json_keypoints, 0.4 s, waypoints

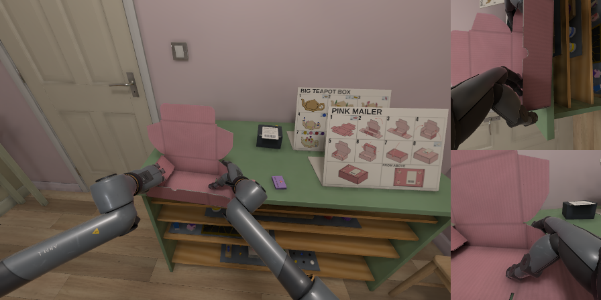R 676 12 824, 41 63 -66, 91 -31 27, 78, tips 27 0 124, 28 96 124, 6 93 125, -16 88 121. L 604 250 861, 53 45 -72, -70 71 -6, 49, tips 17 -14 124, 26 -79 125, 6 -80 124, -15 -79 121. Base. Camera 136 -3 1322, 82 -2 -57, -3 -100 0
{"right": {"points": [626.7, -63.9, 902.7, 631.4, 27.3, 810.6, 720.7, -3.0, 837.4], "thumb": [26.6, 0.1, 124.0], "index": [28.1, 95.8, 124.1], "middle": [5.6, 93.3, 124.6], "ring": [-16.3, 88.3, 121.1]}, "left": {"points": [540.7, 195.3, 947.1, 580.2, 274.1, 858.7, 628.2, 225.0, 863.1], "thumb": [17.0, -14.1, 123.8], "index": [26.5, -78.8, 124.8], "middle": [5.6, -80.1, 124.2], "ring": [-15.5, -79.3, 121.2]}, "base": [0.0, 0.0, 0.000]}

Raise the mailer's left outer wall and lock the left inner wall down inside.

{"right": {"points": [629.8, -64.7, 893.1, 634.1, 24.9, 799.4, 723.6, -4.9, 826.5], "thumb": [16.6, -2.2, 123.5], "index": [27.9, 93.1, 124.5], "middle": [5.6, 92.9, 124.6], "ring": [-15.9, 89.0, 121.1]}, "left": {"points": [546.3, 221.4, 952.3, 594.7, 286.0, 857.2, 627.8, 226.8, 858.0], "thumb": [17.1, -14.1, 123.8], "index": [26.1, -78.7, 124.2], "middle": [5.6, -79.0, 124.3], "ring": [-15.1, -79.5, 121.3]}, "base": [-0.1, 0.0, 0.000]}
